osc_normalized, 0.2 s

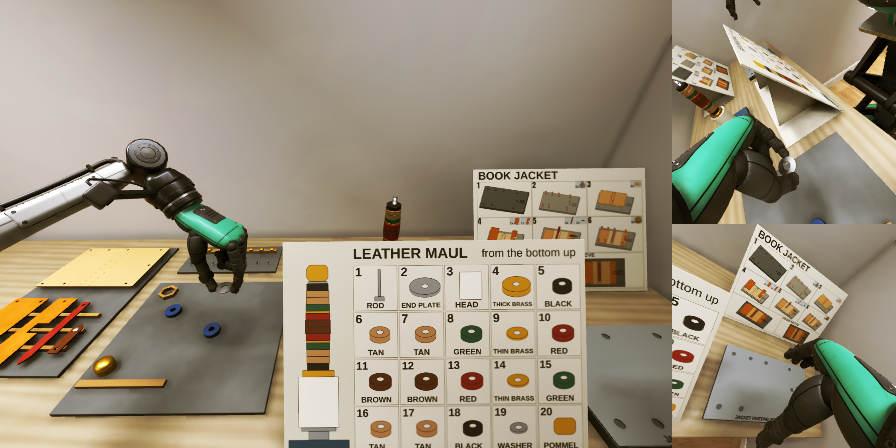R 379 -425 251, 0 0 -100, 97 -26 0, 96, tips 15 -12 123, 21 106 124, 4 106 125, -13 107 122, -28 104 102. L 471 219 164, -19 1 -98, 3 100 1, 11, tips 15 -28 125, 15 -65 125, 6 -44 67, -10 -42 59, -22 -41 54. Base. Camera 158 6 464, 87 6 -49, 7 -100 -1

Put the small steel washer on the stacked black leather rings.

[0.000, 0.000, 0.000, 0.000, 0.000, 0.000, -1.00, 0.000, 0.000, 0.000, 0.000, 0.000, 0.000, 0.000, 0.000, 0.000, 0.000, 0.000, 0.000, 0.000, 0.000, 0.000, 0.105, -0.159, 0.078, 0.003, -0.004, 0.225, 1.00, 0.003, -0.012, -0.005, 0.000, 0.006, 0.000, 0.000, -0.002, -0.008, 0.001, -0.002, -0.009, -0.003, -0.003, -0.009, 0.000, 0.000, 0.000]
